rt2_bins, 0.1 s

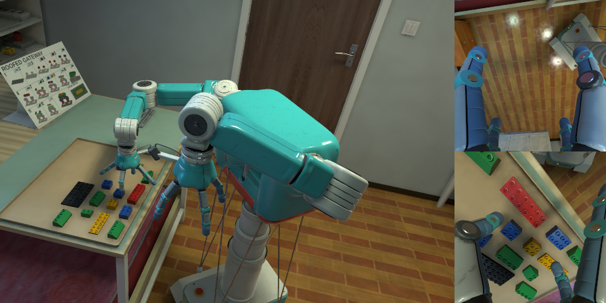R 454 -188 860, -1 0 -100, 58 81 -1, 89, tips 0 -51 123, 95 0 110, 0 51 124, -96 0 109. L 451 314 1179, 0 1 -100, 1 -100 -1, 126, tips 0 73 123, 73 0 123, 0 -73 123, -73 0 123. Base. Camera 709 817 1702, -45 -70 -55, -88 46 14

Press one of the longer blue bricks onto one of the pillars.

0 134 143 124 128 128 128 74 128 128 128 128 128 128 128 128 128 128 128 128 128 128 128 128 128 128 0 128 128 128 128 128 128 128 128 128 128 128 128 128 128 128
